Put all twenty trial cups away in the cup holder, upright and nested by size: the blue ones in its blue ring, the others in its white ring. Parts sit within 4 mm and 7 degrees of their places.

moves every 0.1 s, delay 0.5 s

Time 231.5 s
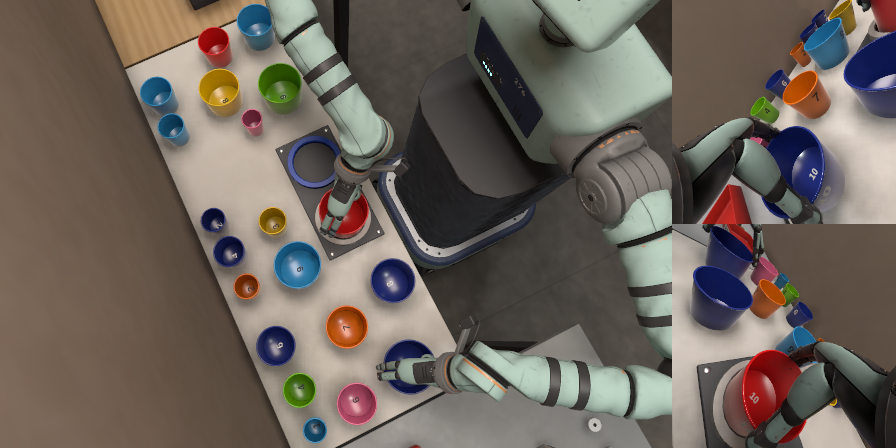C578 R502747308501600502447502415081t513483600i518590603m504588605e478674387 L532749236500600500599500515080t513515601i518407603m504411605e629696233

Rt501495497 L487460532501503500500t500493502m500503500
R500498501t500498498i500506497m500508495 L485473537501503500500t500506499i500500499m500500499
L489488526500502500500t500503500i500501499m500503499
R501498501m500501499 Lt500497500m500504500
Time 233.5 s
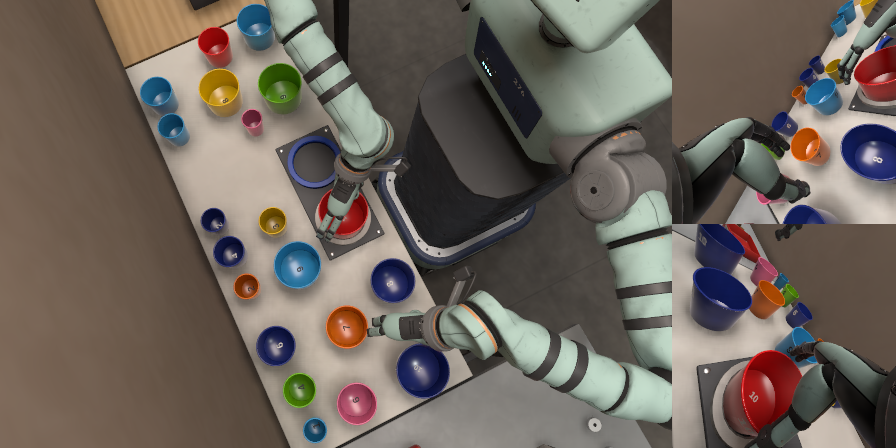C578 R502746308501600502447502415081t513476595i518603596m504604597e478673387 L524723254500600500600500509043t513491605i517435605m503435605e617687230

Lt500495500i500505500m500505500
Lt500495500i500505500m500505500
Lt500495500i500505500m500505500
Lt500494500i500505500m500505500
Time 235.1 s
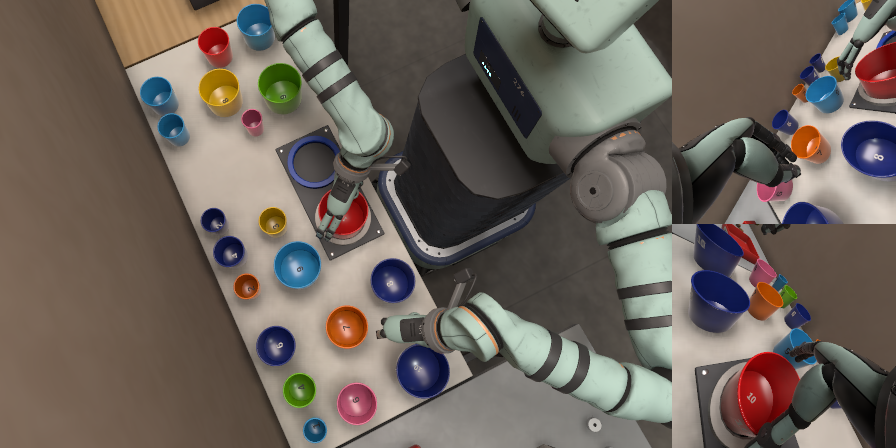C578 R502743309501600502447502415081t513477596i518601597m504603597e478672388 L525725252500600499599500510008t513473605i518452606m504451606e618686230

R476497550t500508504i500495503m500496501 L515516481499496500500t500518496i500483496m500481497
R477499550501501500500t500501501i500501500m500499500 L510509489t500517493i500483493m500482494
R478500550501502500500i500501500 Lt501516491i500484491m500485492
R477502550i500502499 Lt499511493m500489493
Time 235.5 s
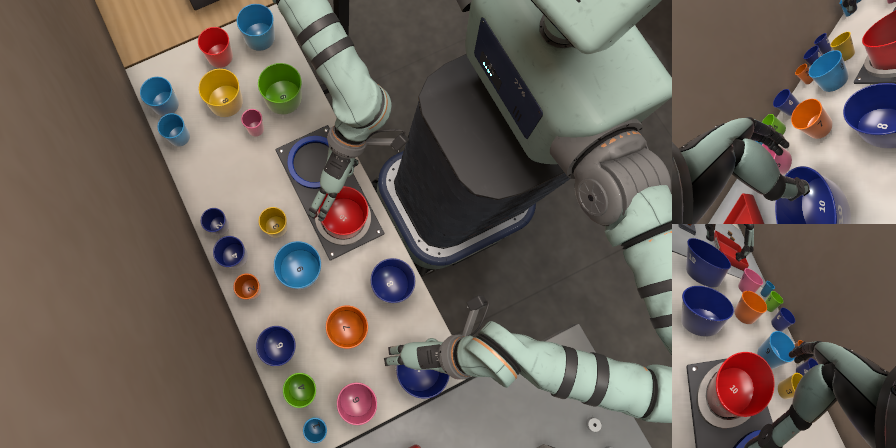C578 R497729319501600500446501416081t513477596i518600597m504602598e477661403 L535736239500600501599500516059t513497605i518424606m503425606e630681234

R477504549500501500500 Lt499506496m500494496
R477505549 L501498501
R478505549500501500500
R479509547500502500500
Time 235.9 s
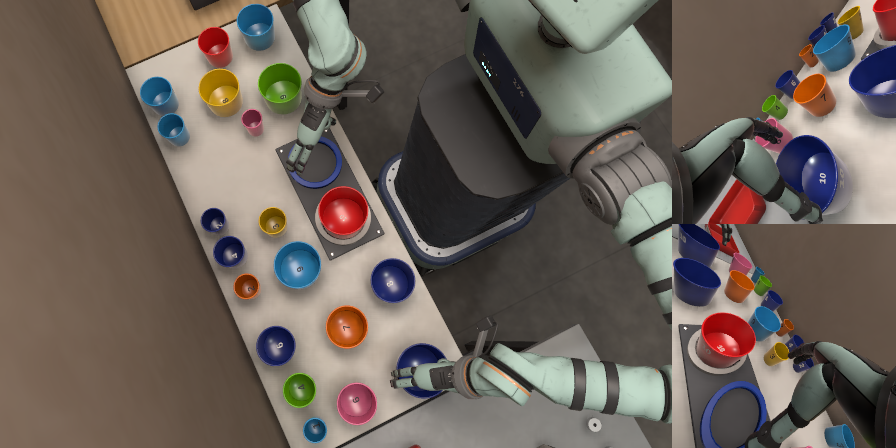C578 R488728338500600500444500417081t513481599i518599598m504599599e479661423 L539741234500600500598500520080t513516601i518405601m503405602e633680235

R480516543
R484521533501501500500
R490523523501502500500
R495516512
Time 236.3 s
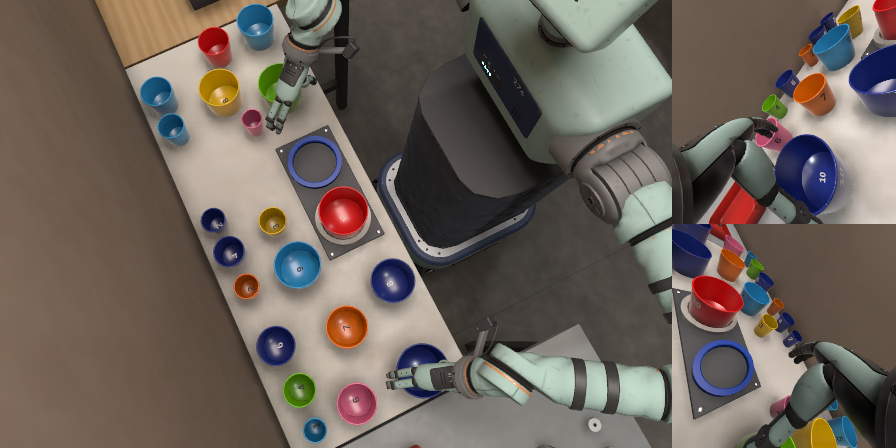C578 R476731362500600499443500418081t513479598i518600598m504600599e491663452 L539741234500600500598500520080t512524595i518398596m503397597e633680235

R498506505
R501500501500500501500
hold
hold
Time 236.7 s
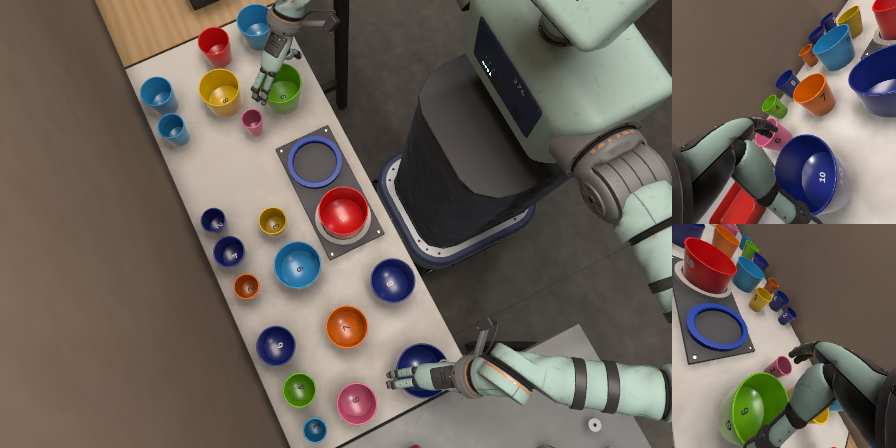C578 R469739376500600500441500419081t513479598i518600598m504600599e498665461 L539741234500600500598500520080t512524595i518398596m503397597e633680235

hold
hold
L502498501
L502497501
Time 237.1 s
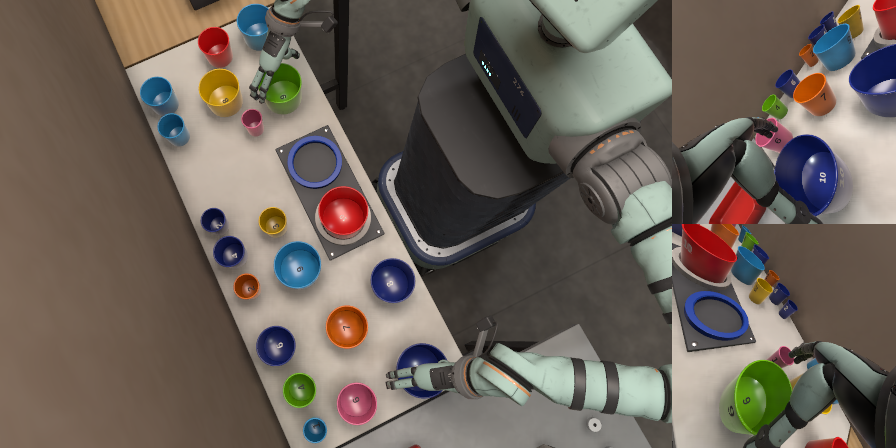C578 R468742378500600500441500419081t513479598i518600598m504600599e499666462 L539741234500600500598500520080t512524595i518398596m503397597e633680235

L502497501
hold
hold
L501511500t500499501m500501501
L501522500t500495503i500504503m500505503
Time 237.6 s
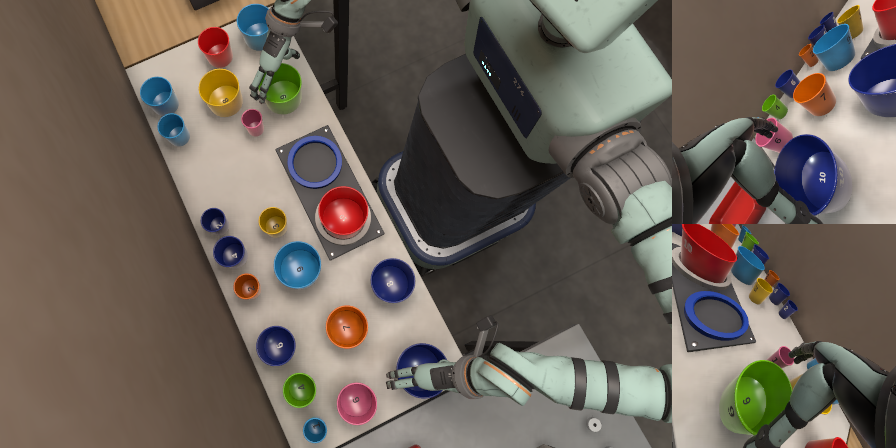C578 R468742378500600500441500419081t513479598i518600598m504600599e499666462 L539741234500600500598500520080t512524595i518398596m503397597e634680235

L501518501
L501509501i500504503m500505503
L501502500i500505503m500504503
Lt501499501i500505503m500504503
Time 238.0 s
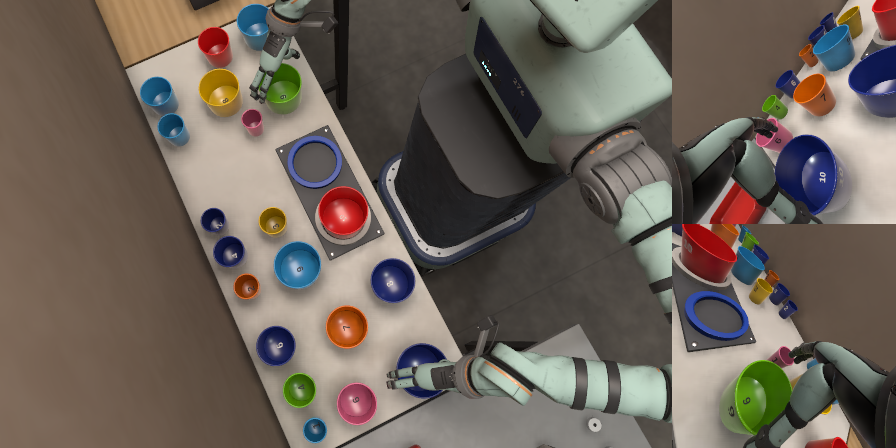C578 R468742378500600500441500419081t513479598i518600598m504600599e499666462 L539742234500600500598500520080t512524595i518398596m503397597e634680235

Lt501498501i500505503m500504503
Lt500498502i500504503m500505503
Lt500497502i500504503m500505503
Lm500506502
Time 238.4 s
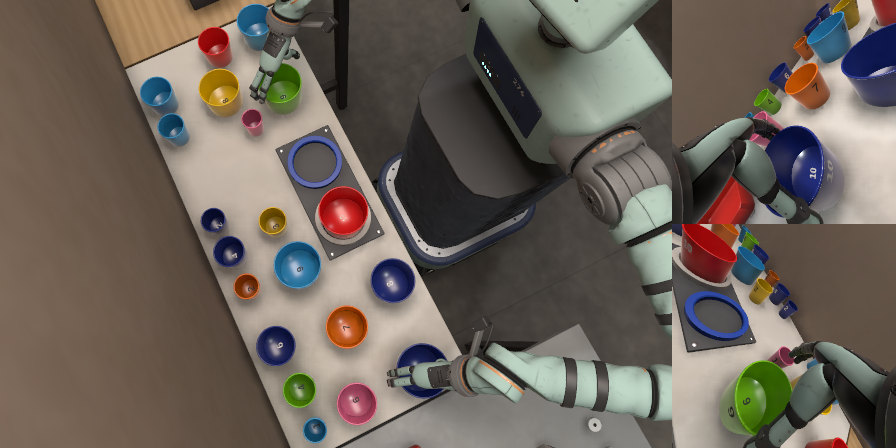C578 R468742378500600500441500419081t513479598i518600598m504600599e499666462 L539749234500600500598500520080t512519598i518402599m503402600e634687234

Lt500501499i500502500m500506501
Lm500505500
Lt500495502i500504502m500499500
L501499501t500489504i500506502m500500501
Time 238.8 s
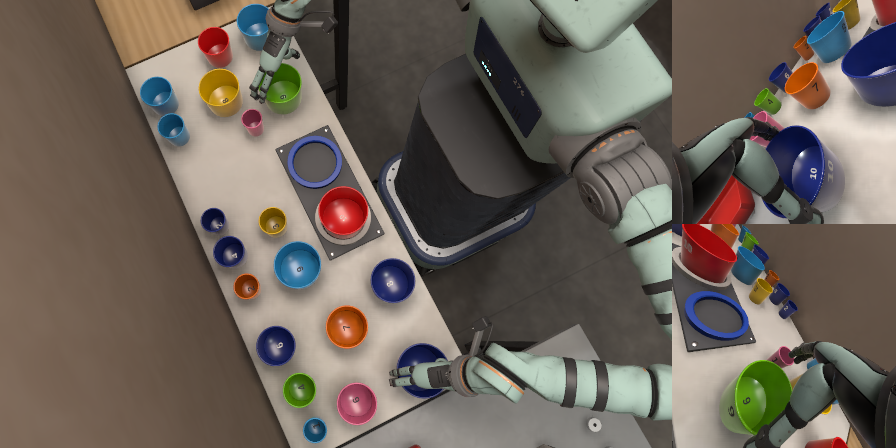C578 R468742378500600500441500420081t513479598i518600598m504600599e499666462 L539749234500600500598500520080t513517600i518406602m503408604e633687234

Lt500485505i500508503m500501501
Lt500488504i500511504m500504501
Lt500489503i500511504
hold
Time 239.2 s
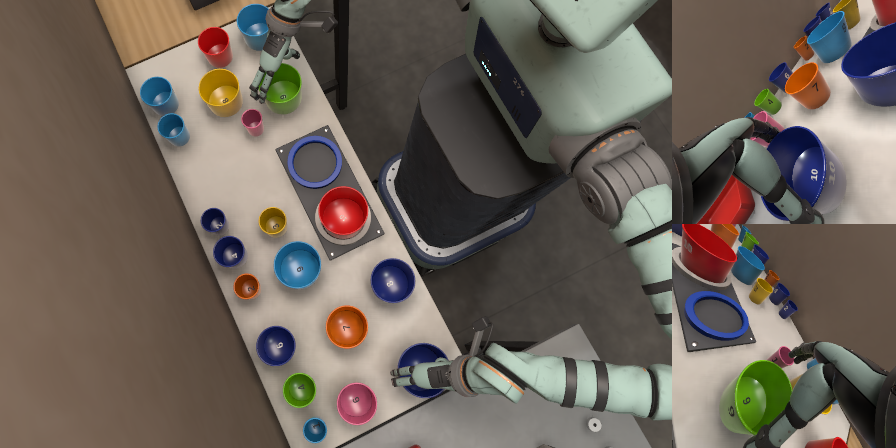C578 R468742378500600500441500420081t513479598i518600598m504600599e499666462 L539749234500600500598500520080t513519599i518408603m503412605e634687234

L501498501
L500488502
L499476505
L494465516500501500500
L489460526500503500500
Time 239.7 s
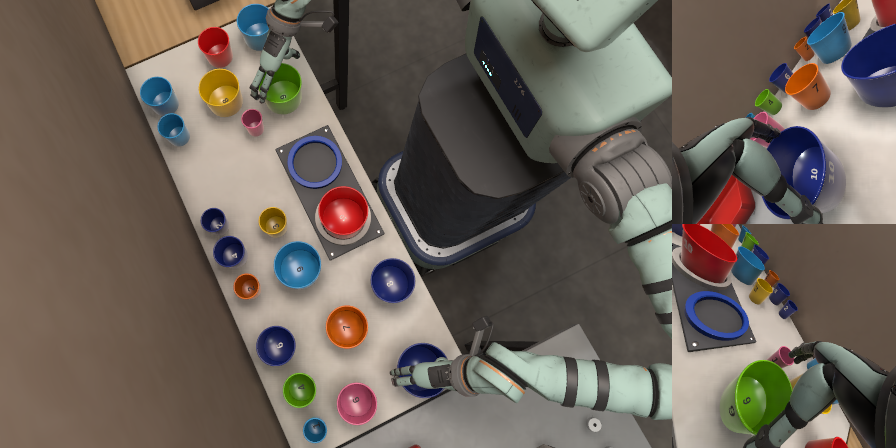C578 R468742378500600500441500420081t513479598i518600598m504600599e498666462 L539749234499600500598501520080t512516601i518408603m503411606e634687234

L486459532500504500500
L485462534501504500500
L482471538501504500500
L479482543500504500500
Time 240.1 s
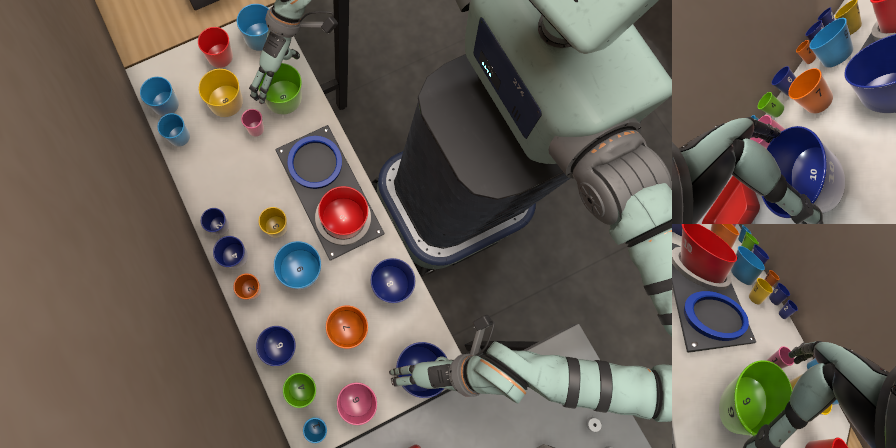C578 R468742378500600500441500420081t513479598i518600598m504600599e499666462 L538744235500600500598500520080t513515601i518407603m503411606e633682234

L477489547500504500500
L477492549501504501500
L477493549501504501500
L477494548500504501500
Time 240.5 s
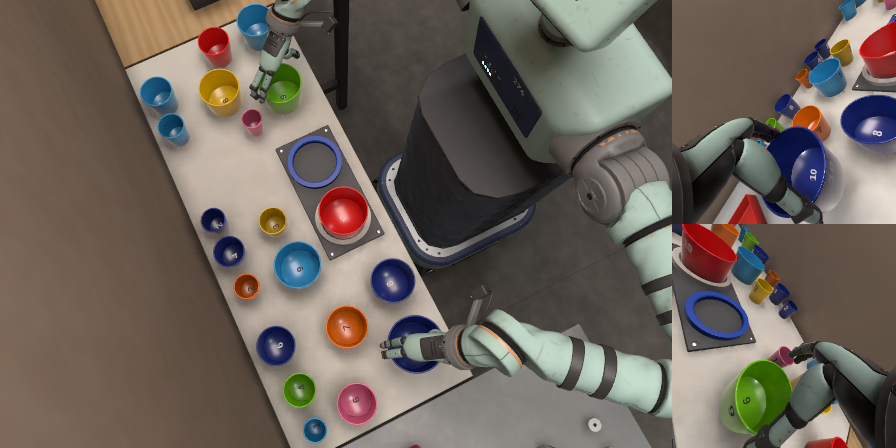C578 R468742378500600500441500420081t513479598i518600598m504600599e498666462 L531726250500600500599500514080t513515601i518407603m503411606e624680232

L477495548500504501500e439514510
L478496549500504500500e440511515
L478497548500504500500e442506520
L478498548501504501500t500491502i498511503m501505500e447504523
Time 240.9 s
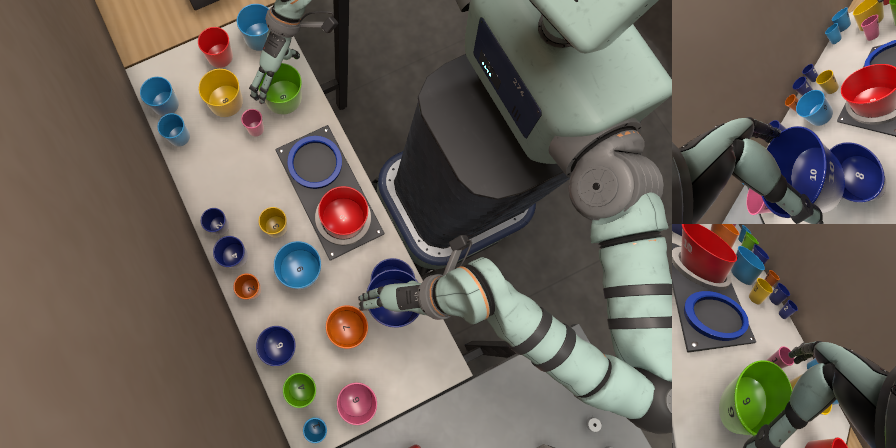C578 R468742378500600500441500420081t513479598i518600598m504600599e499666462 L521722270500600500600500509080t513515601i518407603m503411606e600691229

L478499548501503501500e449503527
L478498548501503501500e452501531
L478498548501504501500e457501534
L478499547501504500500e461502536
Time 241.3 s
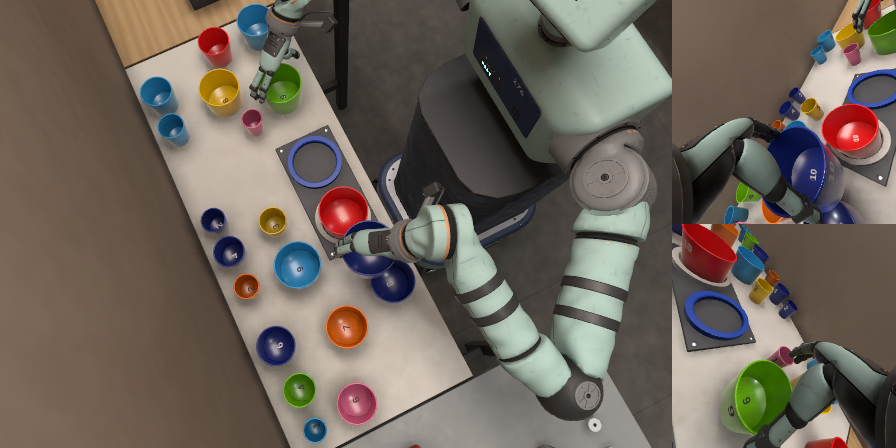C578 R468742378500600500441500420081t513479598i518600598m504600599e499666462 L512721289500600500600500504080t513515601i518407603m503411606e580695233

L478502546501504500500e466505538
L479508544501504501500e472510538
L484522535501504501500e483522530
L489536525501504501500t498493502i500511504m500506501
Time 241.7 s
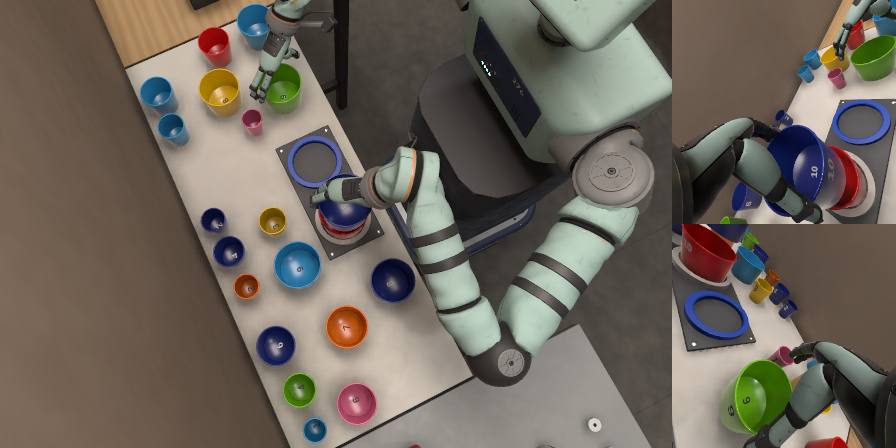C578 R468742378500600500441500420081t513479598i518600598m504600599e499666462 L501721310500600500600500499080t514514602i517408603m504410605e557695245

L493537515501503501500
L496528509501503501500
L498515504
L500504501501501501500
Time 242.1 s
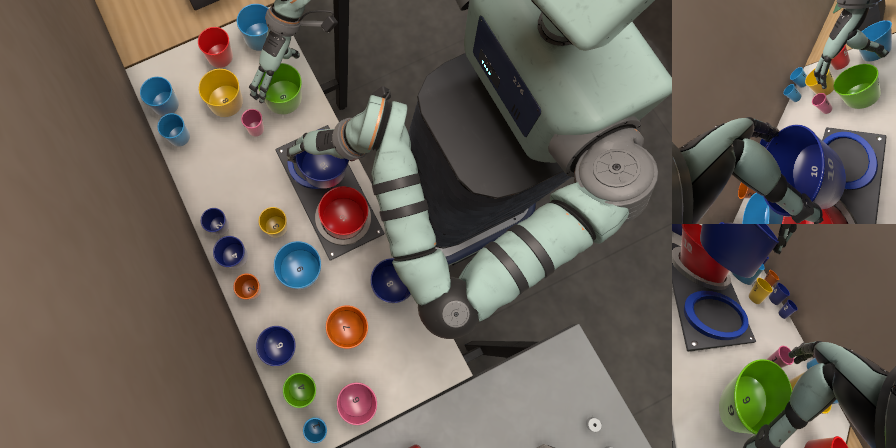C578 R468742378500600500441500420081t513479598i518600598m504600599e499666462 L491723331501600499600499493080t514513602i517407602m504410605e541696261

hold
hold
hold
hold
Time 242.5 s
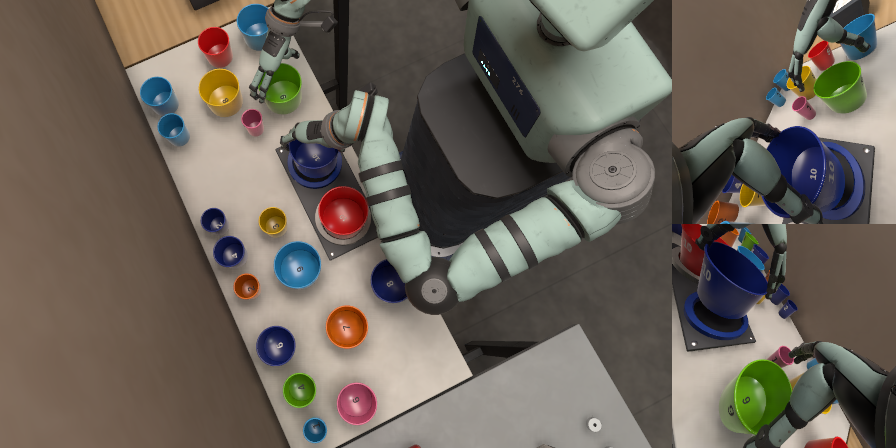C578 R468742378500600500441500420081t513479598i518600598m504600599e499666462 L487737340501600499599499487080t513515601i518407603m503411605e539707269

L502499498
hold
L501498498
hold
hold
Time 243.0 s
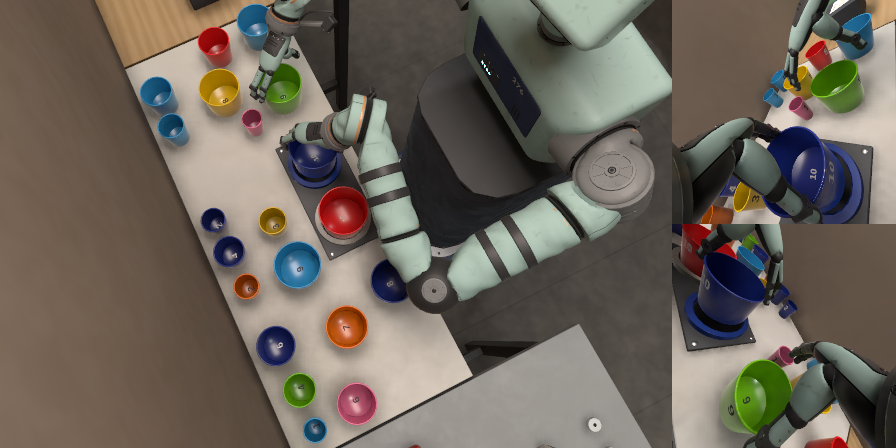C578 R468742378500600500441500420081t513479598i518600598m504600599e499666462 L487739340500600500599500486080t512515601i518407603m503411605e540708269

hold
L501501500501500499500
L500504501502500498500
L500507500502500499500
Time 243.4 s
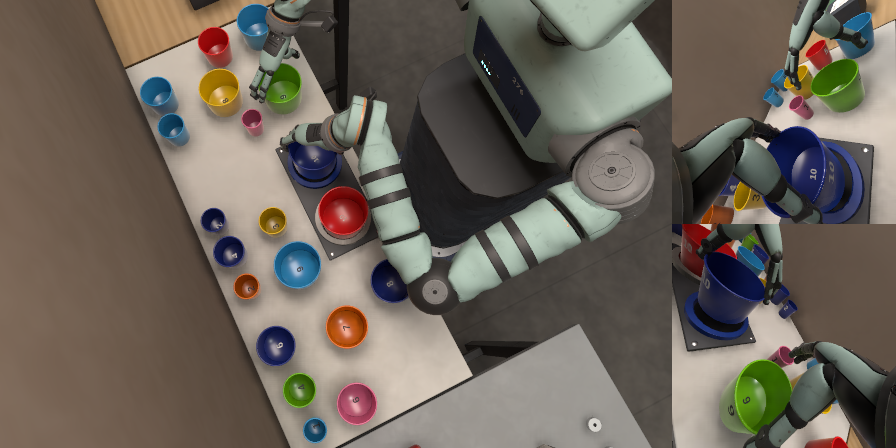C578 R468742378500600500441500420081t513479598i518600598m504600599e499666462 L487739339500600500599500486080t512515601i518407603m503411605e540709268

L501509499
L501510500
L501509500t500492502i499512504
L502506500
L502503500
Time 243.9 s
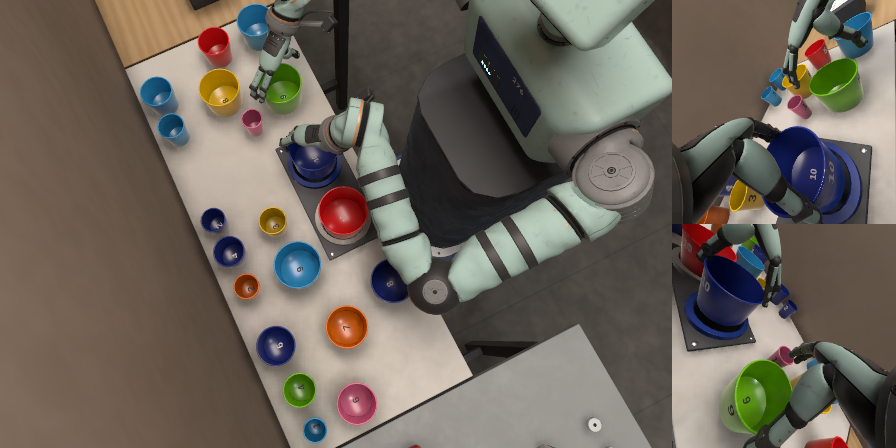C578 R468742378500600500441500420081t513479598i518600598m504600599e499666462 L487741340502600502599499486080t512515601i518407603m503411605e540709269

L501501500
hold
hold
Lt500494501i499509503m501504500
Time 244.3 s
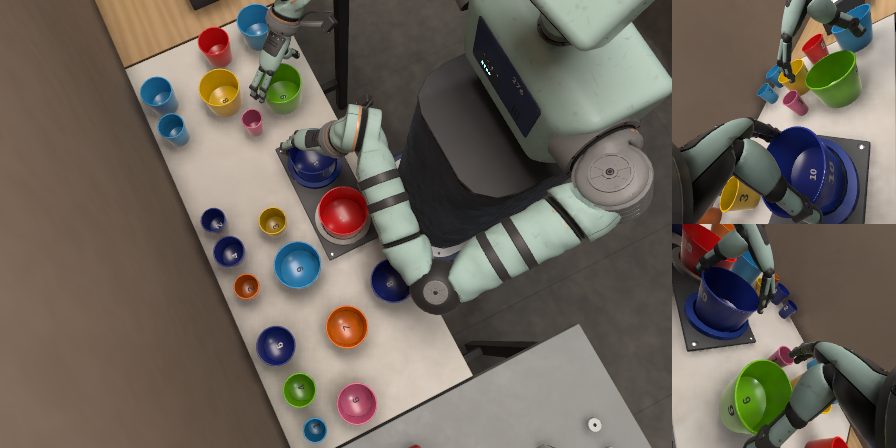C578 R468742378500600500441500419081t513479598i518600598m504600599e499666462 L486745340502600502599499486080t513515601i518407603m503411605e542712269

L501497499t500498500i500503501m500501500
Lt500501500i500499500m500499500
L502498500t500501499i500499499m500498499
Lt500501499i500498499m500497499
Lt500501499i500497498m500497498
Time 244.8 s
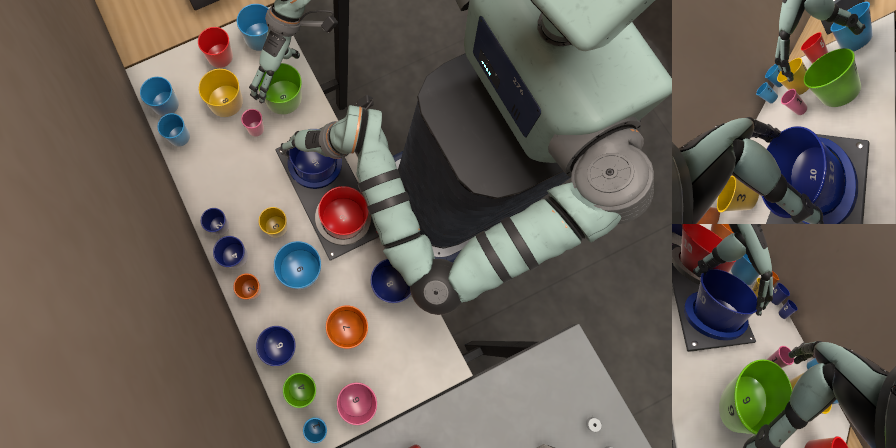C578 R468742378500600500441500420081t513479598i518600598m504600599e499666462 L486746340501600502599499486080t513515601i518407603m503411605e542713269

Lt500504497i500492495m500493496
Lt500508494i500486490m500489493
L501497499t499506496i500489490
L501493499t500502498i500495495
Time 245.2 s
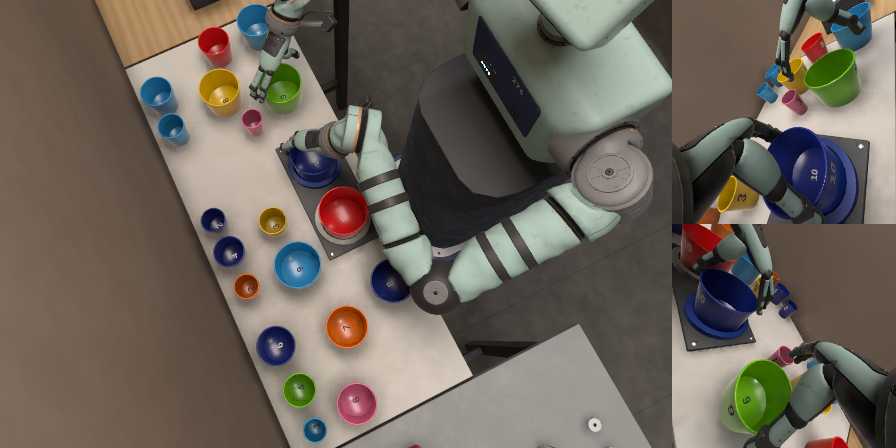C578 R468742378500600500441500420081t513479598i518600598m504600599e499666462 L486746340502600502599499486080t513517600i518407603m503410605e542713269

L501485500i500501499
L501476499
L501467493500499500500
L500464484500498500500
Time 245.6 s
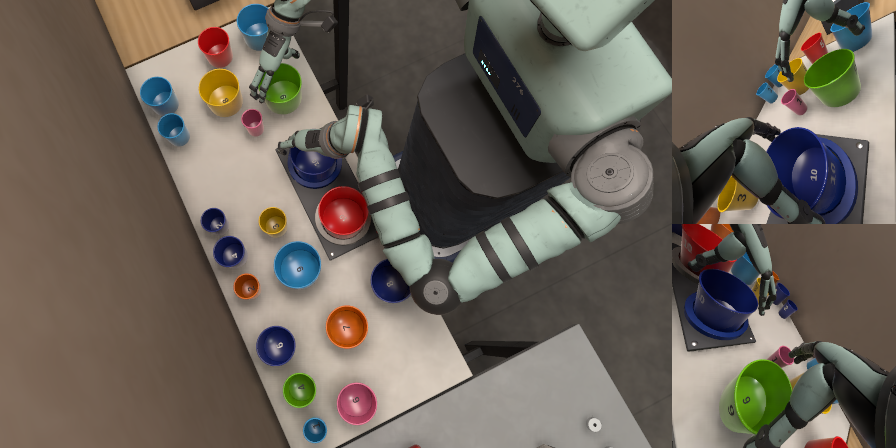C578 R468742378500600500441500420081t513479598i518600598m504600599e499666462 L486746340502600502599499486080t513524596i518399599m503401600e542713269

L498473470499497500500
L496485457499497500500
L496493451500498500500
L496497450500498500500
